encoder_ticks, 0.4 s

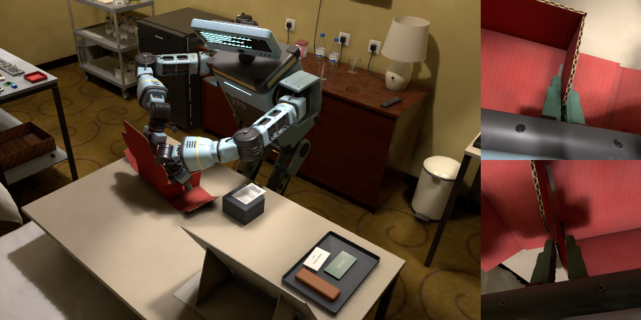R joints 122 33 -106 107 -110 71 -99, 540 -133 66, 32 0 -95, 3 100 1, 14. L joints 109 15 -98 64 107 -95 48, 512 96 24, -45 0 -89, 2 100 -1, 3. Torso joints 396. Base. Camera 1335 1268 1109, -57 -60 -56, -74 67 3
3435,2423,838,3263,799,2857,917,14,3293,2214,936,2776,3269,964,2591,3,396,0,0,2048

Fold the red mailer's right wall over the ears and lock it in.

3448,2557,920,3203,1075,2891,671,11,3279,2201,931,2749,3277,952,2576,5,395,0,0,2048
